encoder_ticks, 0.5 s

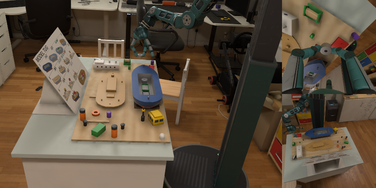R joints 32 23 67 36 -74 131, 489 -168 100, -10 18 -98, -96 -28 4, 92, tips 0 -33 153, 13 7 154, -99 57 134. Torso joints 808. Base. Camera 105 1292 716, 21 -84 -51, -96 -28 6
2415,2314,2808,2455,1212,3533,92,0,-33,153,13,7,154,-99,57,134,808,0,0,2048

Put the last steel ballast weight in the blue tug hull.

2306,2173,3096,2436,1101,3632,77,0,-22,149,3,2,149,-99,57,134,808,0,0,2048
